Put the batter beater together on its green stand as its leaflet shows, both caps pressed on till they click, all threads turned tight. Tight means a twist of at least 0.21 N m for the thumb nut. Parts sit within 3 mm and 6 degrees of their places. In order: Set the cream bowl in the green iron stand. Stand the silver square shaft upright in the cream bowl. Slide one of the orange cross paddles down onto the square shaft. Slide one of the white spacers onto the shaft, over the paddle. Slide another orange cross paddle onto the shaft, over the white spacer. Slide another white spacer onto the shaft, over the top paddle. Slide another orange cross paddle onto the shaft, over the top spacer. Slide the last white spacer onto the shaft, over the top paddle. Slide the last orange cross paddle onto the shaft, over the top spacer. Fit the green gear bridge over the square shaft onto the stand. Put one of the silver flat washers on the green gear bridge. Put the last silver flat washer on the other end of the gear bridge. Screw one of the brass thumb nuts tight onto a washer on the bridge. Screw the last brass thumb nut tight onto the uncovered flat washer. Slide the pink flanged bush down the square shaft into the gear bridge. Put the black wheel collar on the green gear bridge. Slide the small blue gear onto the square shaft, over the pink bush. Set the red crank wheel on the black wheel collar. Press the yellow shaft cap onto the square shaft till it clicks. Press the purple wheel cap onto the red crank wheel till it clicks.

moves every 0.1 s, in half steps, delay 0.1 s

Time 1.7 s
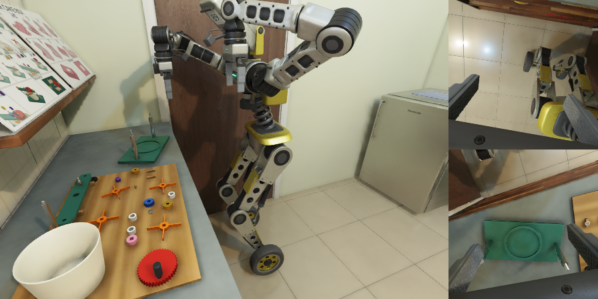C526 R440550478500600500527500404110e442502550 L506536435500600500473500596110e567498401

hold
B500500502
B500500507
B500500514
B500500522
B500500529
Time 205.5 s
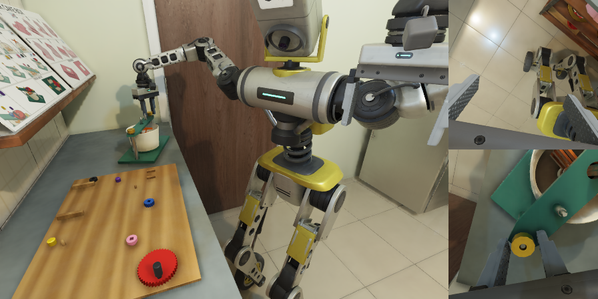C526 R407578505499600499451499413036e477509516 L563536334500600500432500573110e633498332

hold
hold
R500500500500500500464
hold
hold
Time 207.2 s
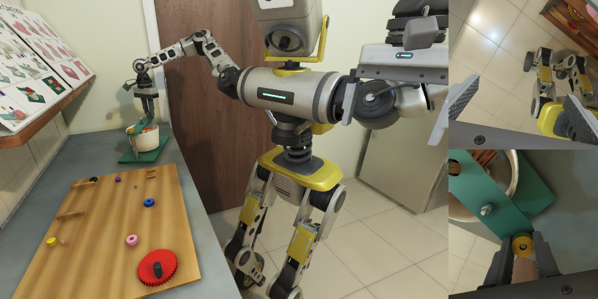C526 R407578505499600500423500564025e476501511 L563536334500600500432500573110e633498332

R500500500499606498500
R500500500499606498500
R500500500499606498500e493484485
R500500500499606498500
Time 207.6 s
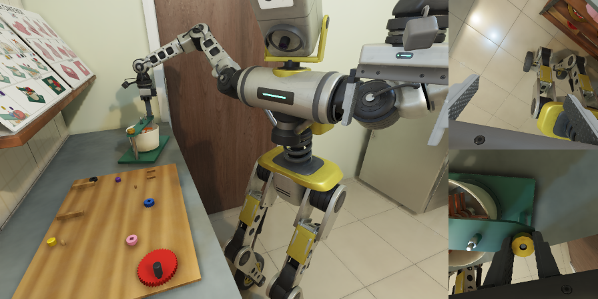C526 R407578505499600500491500600025e474496508 L563536334500600500432500573110e633498332

R500500500497606499500
R500500500497606499500
R500500500497606499500
R500500500499606498500
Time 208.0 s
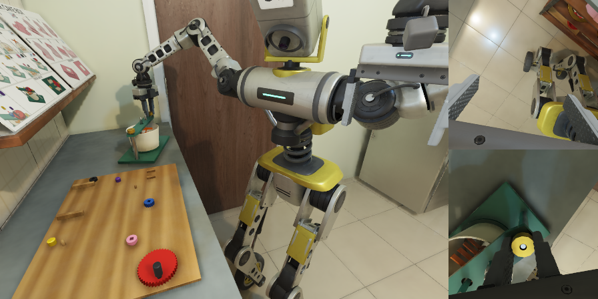C526 R407578505500600500564500577025e472491503 L563536334500600500432500573110e633498333

R500500500499606498500
R500500500500606500500
R500500500500606500500
R500500500500582500500
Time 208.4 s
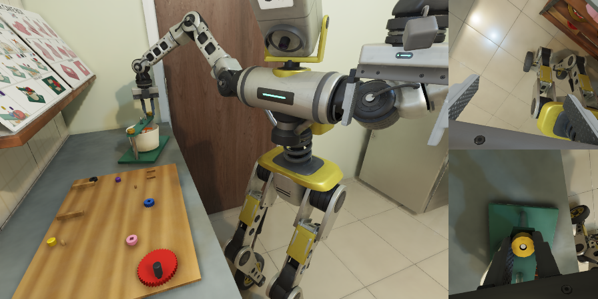C526 R407578505500600500600500503025e469487496 L563536334500600500432500573110e633498333

R500500500500542500500
hold
hold
R500500500500504500511
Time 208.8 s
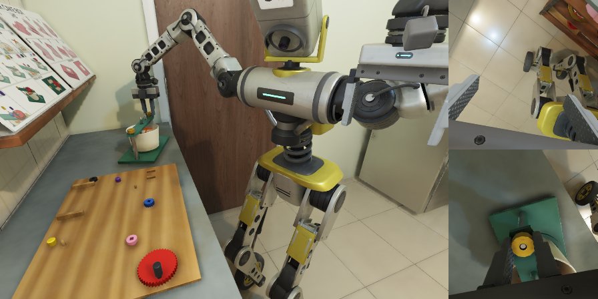C526 R407578505500600500600500493025e468486494 L563536334500600500432500573110e633498333

hold
hold
hold
hold
hold
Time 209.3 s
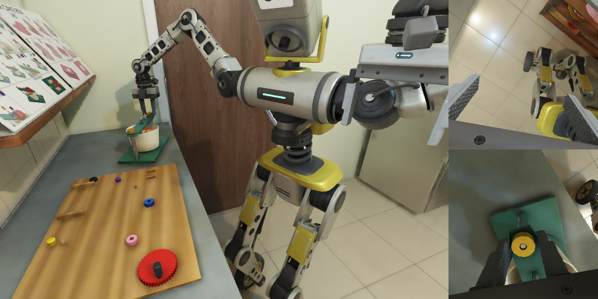C526 R407578505500600500600500492036e468486494 L563536334500600500432500573110e633498332

Re505506511
Re512516527
Re516522537
Re517526538
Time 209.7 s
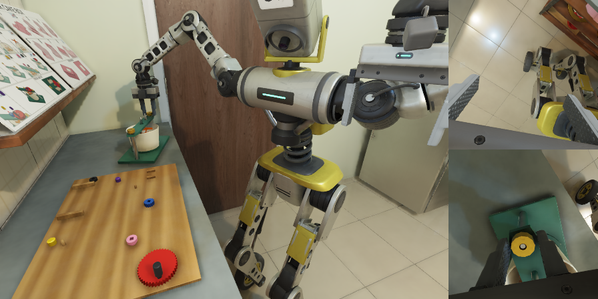C526 R407578505500600500600500491036e470488499 L563536334500600500432500573110e633498332

Re516528537
R500502500e515530535
Re515532533
Re513536534
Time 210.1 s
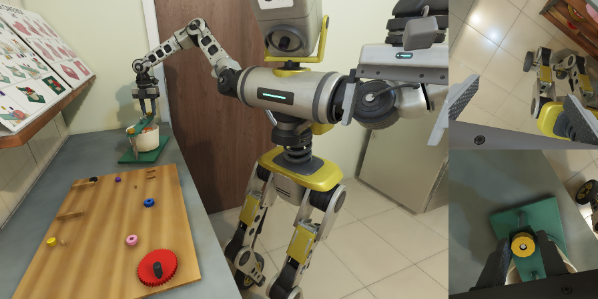C526 R407578505500600500600500492036e474495506 L563536334500600501432500573110e633498332

R500500500500484500500e510532528
R500498500500452500500
R500498500500426500500
R500498500500416500500
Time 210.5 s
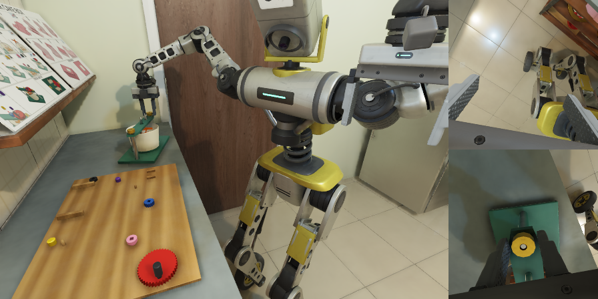C526 R407578505500600500597500522036e475500511 L563536334500600500432500573110e633498332

R500498500500416500500
R501498502500416500500
R500498500500426500500e506520513
R500498500500448500500
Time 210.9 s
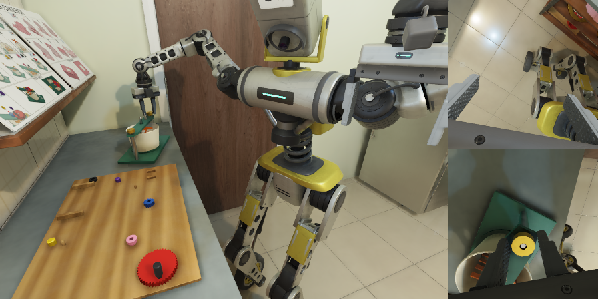C526 R407577505500600500568500573036e476504513 L563536334500600500432500573110e633498332

R500498500500464500500
R500500500500472500500
R499500498500472500500
R500500500500472500500
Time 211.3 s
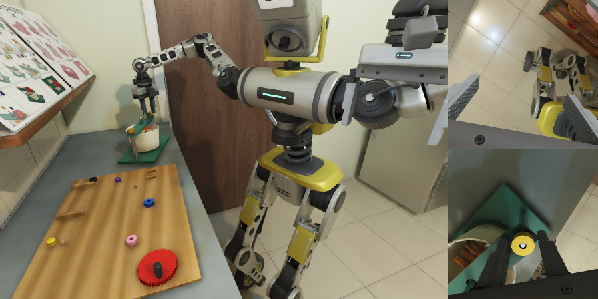C526 R407577505500600500546500589036e477505514 L563536334500600500432500573110e633498332

R499490498500478500500
R502470495500488500500
R504458485501492502500
R509464470500486500500
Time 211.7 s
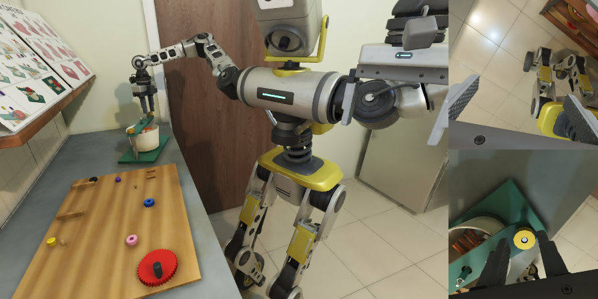C526 R407572504500600500537501593036e478504514 L563536334500600500432500573110e633498332

R512474453500476500500
R514484439500468500500
R516492432500462500500
R517498429500460500500
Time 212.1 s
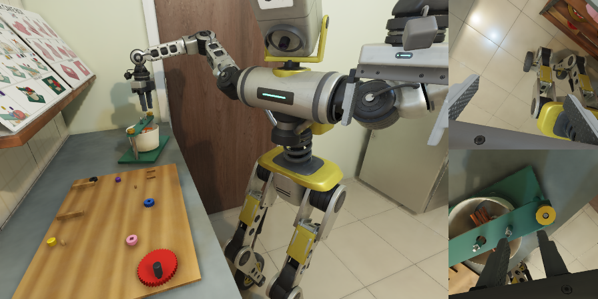C526 R410568492500600500516500599036e478502513 L563536334500600500432500573110e633498332

R518502426499460498500
R518504426499462498500
R516506427498462501500
R517508429498460501500e478520499
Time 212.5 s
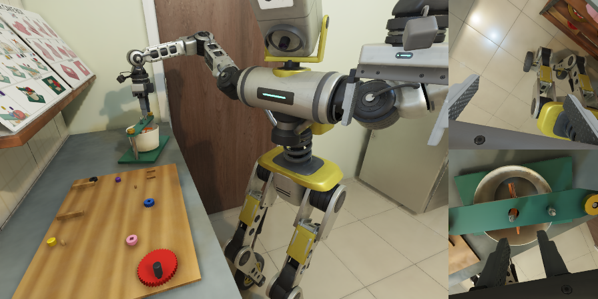C526 R414569476500600500487500599036e475504513 L563536334500600500432500573110e633498332

R517510429500460500500
R517510429500462500500
R516512427500462500500
R516512427499460498500
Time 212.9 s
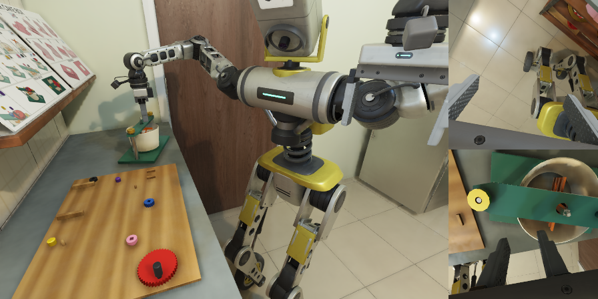C526 R417571460500600500459500591036e468509511 L563536334500600500432500573110e633498332

R515512430499460498500
R515512430498460501500
R516514427498460501500
R516514427500460500500
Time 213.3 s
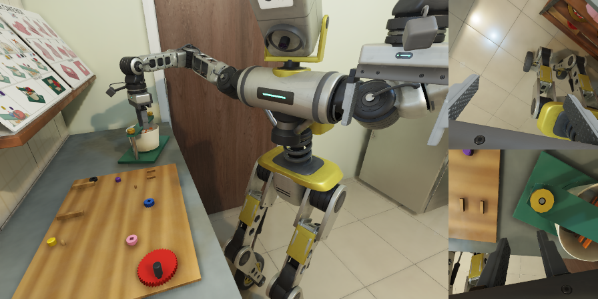C526 R421573445500600500433500574036e458520507 L563536334500600500432500573110e633498332

R515514430500462500500e432644451
R515514430500462500500e440640435
R516514427500462500500e451602423
R516512427500460500500e460556430
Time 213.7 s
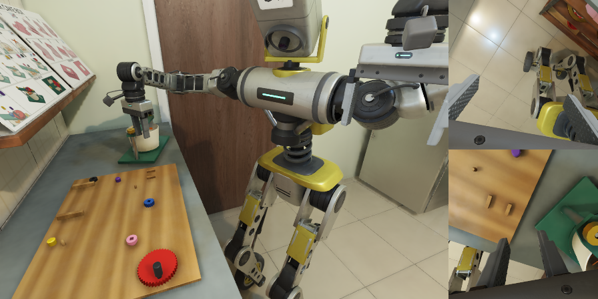C526 R424576430500600500415500552036e445546494 L563536334500600500432500573110e633498332

R516514427500460500500e466532434
R516514427500460500500e469516440
R516514427500460500500e472506442
R515514430500462500500e476504441
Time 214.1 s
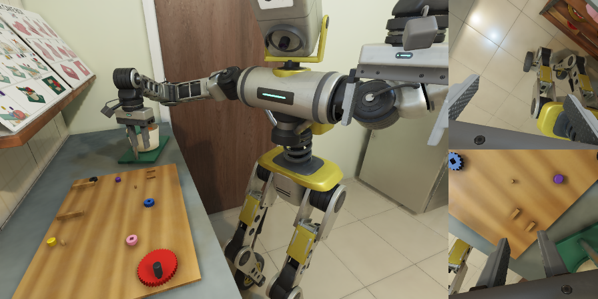C526 R427579414500600500403500525036e438551481 L563536334500600500432500573110e633498333

R517514429499462498500e478496440
R516516427497460499500e480490445
R514514428498460501500e482486445
R515514430500462500500e484484439
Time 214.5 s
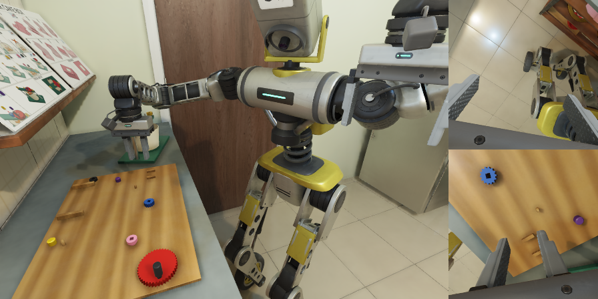C526 R430582399500600500400500495036e433549468 L563536334500600500432500573110e633498332

R515514430500462500500e487482440
R515514430498460501500e490486439
R514514428498460501500
R514514428500460500500
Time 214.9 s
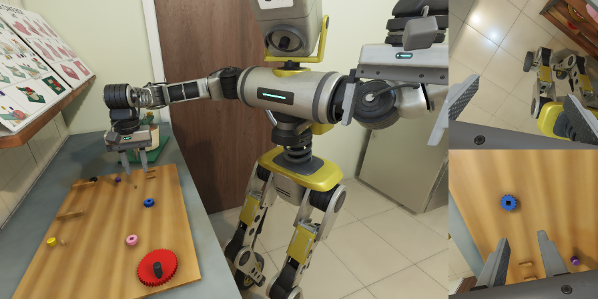C526 R433585384500600500406500467036e431547454 L563536334500600500432500573110e633498333

R515514430500462500500
R515514430498462501500
R515516430498460501500
R514516428500460500500
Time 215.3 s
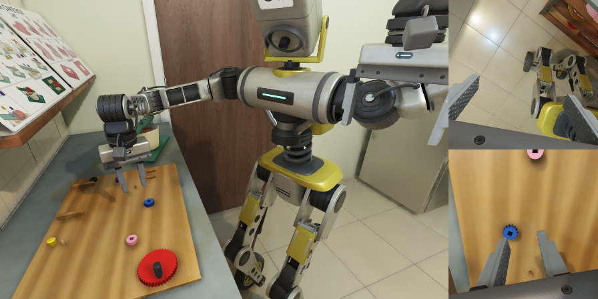C526 R437589369500600500419500441036e432548439 L563536334500600500432500573110e633498333

R514518428500462500500
R515518430497462499500
R514522433498462501500
R513526435500462500500
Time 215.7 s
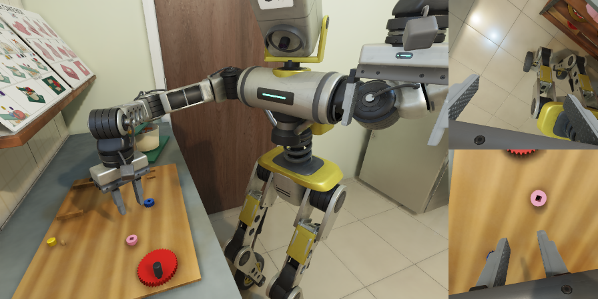C526 R440594352500600500442500418036e436548425 L563536334500600500432500573110e633498333

R512530444500468500500
R507534462498480501500
R504530479498490501500
R503516492
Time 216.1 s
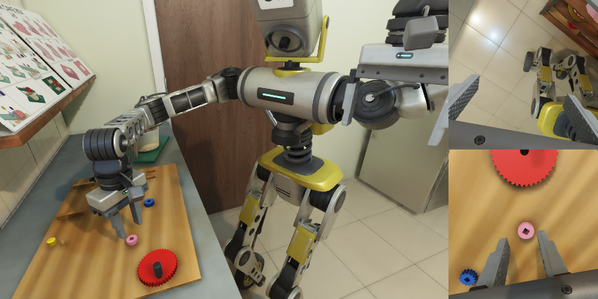C526 R441599345500600500454500411036e441550417 L563536334500600500432500573110e633498333

R501504497
hold
hold
R498512501
R496526502500502500500
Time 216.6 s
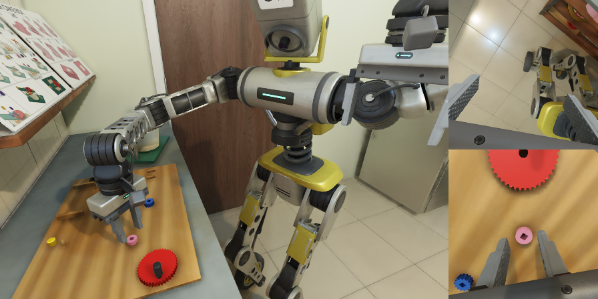C526 R441600344500600500454500411036e441550416 L563536334500600500432500573110e633498332

R496530502
R498524501
hold
R500504500
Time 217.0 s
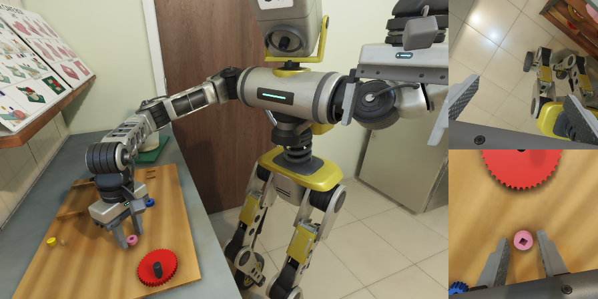C526 R441606345500600500453500412036e441552417 L563536334500600500432500573110e633498332

hold
R500500500500500500464
hold
hold
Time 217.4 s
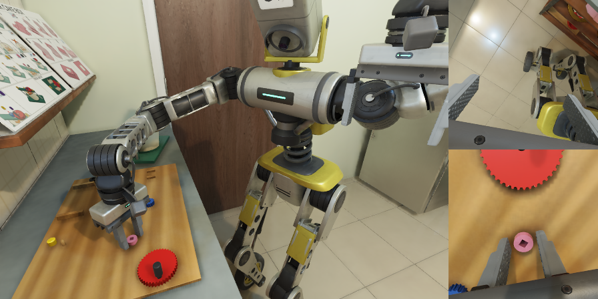C526 R441606345500600500453500412023e441552417 L563536334500600500432500573110e633498332

hold
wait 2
R499482507
R496464519
R489458544500504500500
